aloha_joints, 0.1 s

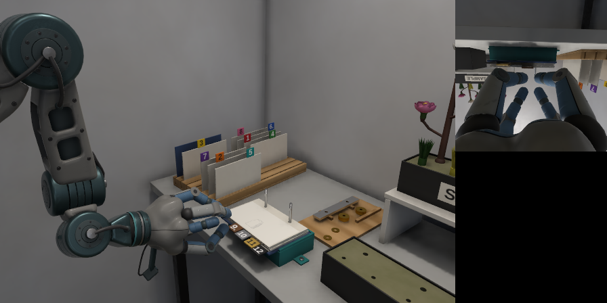R joints -12 10 52 135 29 -82 -16, 706 -2 85, 97 -3 -25, 20 72 67, 25, tips 0 -22 157, 22 0 157, 0 22 157, -22 0 157. Torso joints 587. Base. Camera 357 -506 471, 56 74 -37, 79 -61 -2
[-0.207, 0.167, 0.913, 2.356, 0.513, -1.424, -0.278, 0.15, 0.000, -0.022, 0.157, 0.022, 0.000, 0.157, 0.000, 0.022, 0.157, -0.022, 0.000, 0.157, 0.587, 0.000, 0.000, 0.000]

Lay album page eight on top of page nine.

[-0.031, -0.161, 0.816, 2.438, 0.572, -1.323, -0.268, 0.15, 0.000, -0.022, 0.157, 0.021, 0.000, 0.157, 0.000, 0.022, 0.157, -0.022, 0.000, 0.157, 0.587, 0.000, 0.000, 0.001]
